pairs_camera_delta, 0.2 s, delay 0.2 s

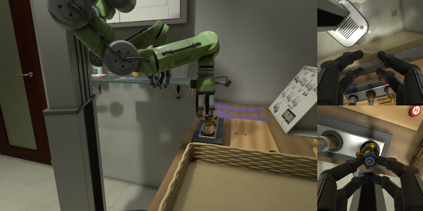R 171 36 744, 1 97 26, -6 26 -96, 20, tips 18 -18 146, 18 18 146, -18 8 142, -18 -7 142. L 7 -101 974, 1 97 26, 64 -21 74, 24, tips 18 20 147, 18 -20 147, -18 -20 147, -18 20 147. Base. Camera 345, -1 -97 -26

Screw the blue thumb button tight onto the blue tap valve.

R: position x=+9 y=-4 z=+14 rotation rx=+0.8 ry=+53.3 rz=+14.2 grip=-15 thumb thumb_x=+0 thumb_y=+11 thumb_z=-4 index index_x=+0 index_y=-16 index_z=-6 middle middle_x=+0 middle_y=-5 middle_z=-2 ring ring_x=+0 ring_y=+5 ring_z=-2 | L: position x=+0 y=+0 z=+0 grip=+1 thumb thumb_x=+0 thumb_y=+0 thumb_z=+1 index index_x=+0 index_y=+0 index_z=+0 middle middle_x=+0 middle_y=+0 middle_z=+0 ring ring_x=+0 ring_y=+0 ring_z=+0 | base forward=+0 left=+0 turn_left=+0.0
